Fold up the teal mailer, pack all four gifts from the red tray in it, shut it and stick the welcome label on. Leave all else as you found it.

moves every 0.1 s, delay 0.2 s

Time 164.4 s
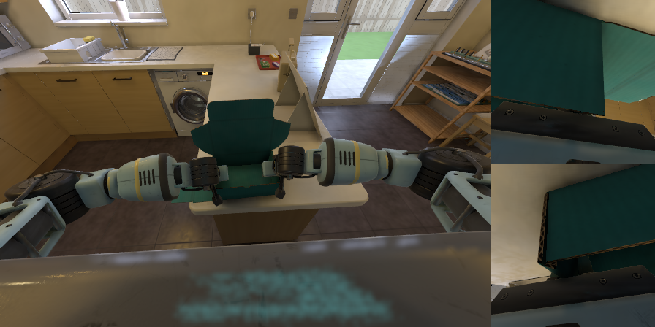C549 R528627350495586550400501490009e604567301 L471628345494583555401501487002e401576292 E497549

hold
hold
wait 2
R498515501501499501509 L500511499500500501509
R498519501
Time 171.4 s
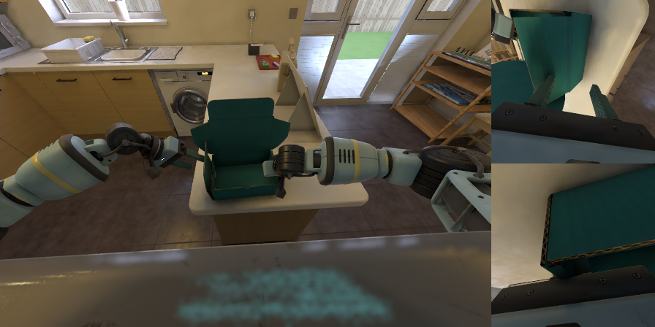C549 R528628350495587548401500490009e603566301 L462607345565571527425565511064e375573272 E497549

L522513507506498504495
L521514505505497508500
L520512504505496511493
L513510501504494513500
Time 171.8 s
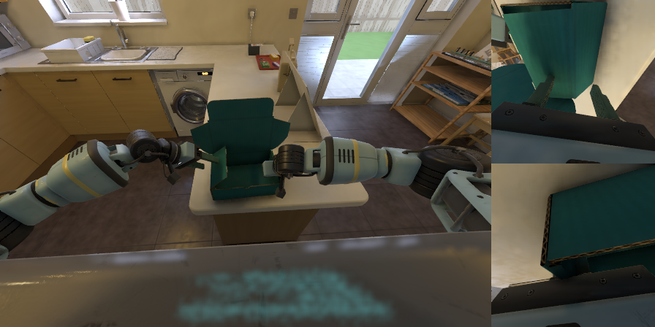C549 R529628350495588548400500490009e603566301 L471612347560571535421559515062e381577276 E497549

L506509500503493515496
L502508500503493516500
L501508500504492516496
L500509500504492515500
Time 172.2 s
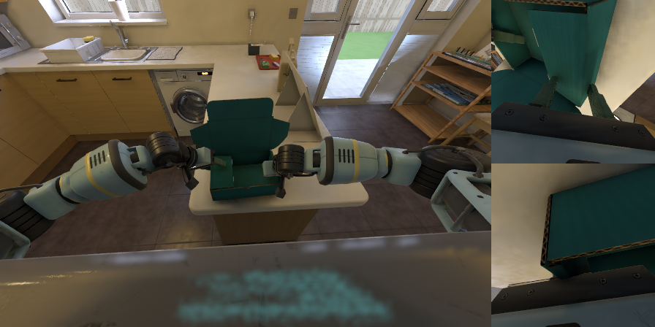C549 R528628350495588548401500489009e603566301 L475615347541580544409541510055e387578282 E497549

L500512499504492515496
L499515499502492515500
L500519498500492515494
L499521499498492515495
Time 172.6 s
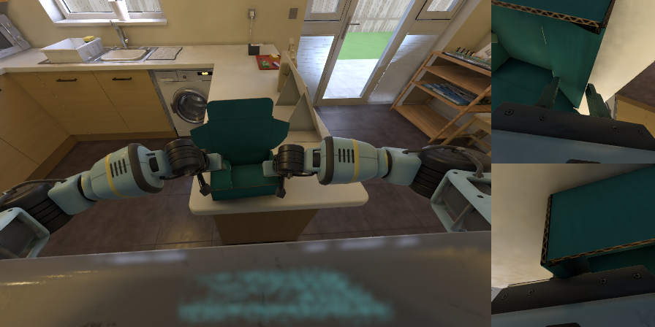C549 R528628350495588548401500489009e603566301 L475619346516583553402519500048e395579287 E497549

L500522498497492513500
L499516500498495508500
hold
hold
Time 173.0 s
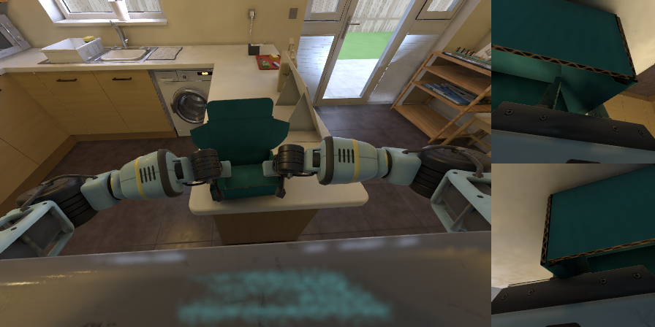C549 R528628350495588548401500489009e603566301 L474626346495585552401501489043e404580292 E497549

L499502500499500500500
hold
hold
hold
L497500501500500500490
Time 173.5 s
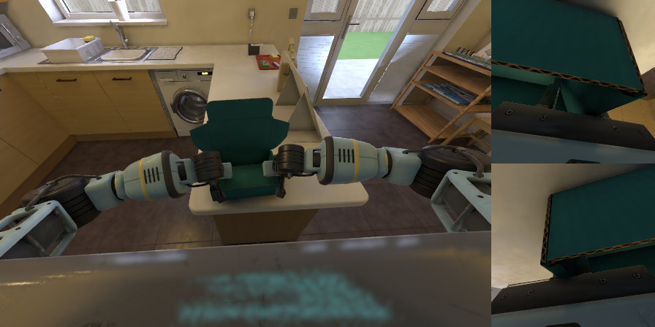C549 R528628350495588548401500489009e603566301 L474627345495585552401501489043e404581292 E497549

L494500501500500500476
L493501500
L495504499499501500490
L496510499499501501490
L496513500
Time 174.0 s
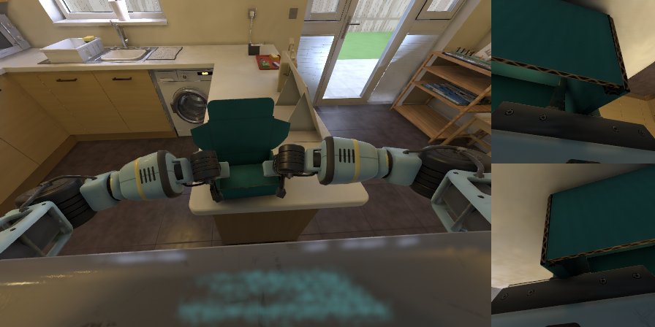C549 R528628350495588548401500489009e603566301 L472627345496585552401502489021e401580290 E497549

L497515500499500502491
L498515500499501502492
L500514500499501501494
L501514500499502501495
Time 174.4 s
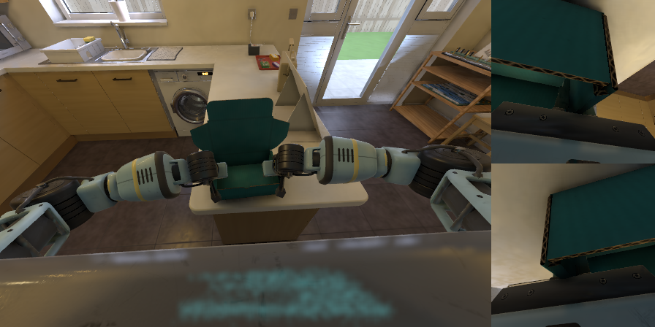C549 R528628350495588548401500489009e603566302 L470627346495585552401501488010e401580291 E497549

L501513500499502500495
hold
hold
R500508502505500501509 L501517500499502500509
L501520500
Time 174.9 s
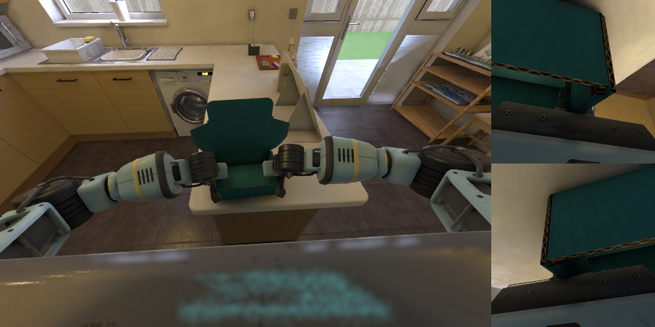C549 R528628350495588548401500489009e603566302 L470627346494585552401501488009e401580291 E497549

R500509502 L501518501500501500509
R500509502504500501509
L501516502
hold
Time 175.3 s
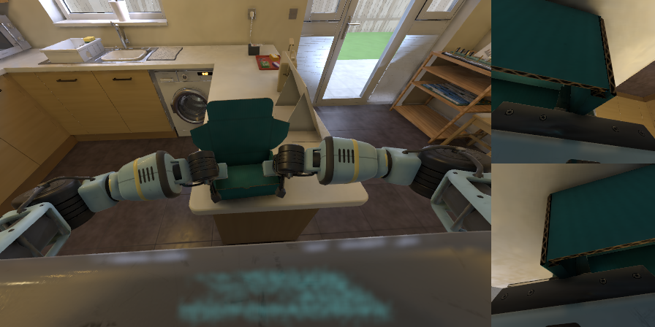C549 R528628350495587549401500489010e603566302 L470628346495587549401501488010e401581291 E497549

hold
R500507501503500500506 L500512502502501500506
R501506501502500500500 L500508502
R501504501501500501500 L499504503502500500500
R501500501500500500500 L499499503501500500500
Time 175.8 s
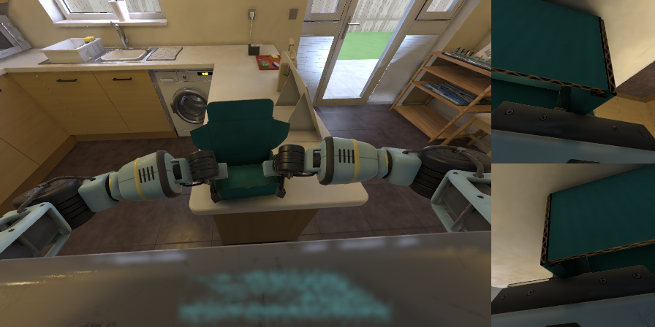C549 R528628350495587549401500489009e604566301 L470628345495587549401501488010e401580290 E497549

R501488501 L499487503
R501475501 L499474502
R501468500 L499468500
R501470499 L499469500500500500506
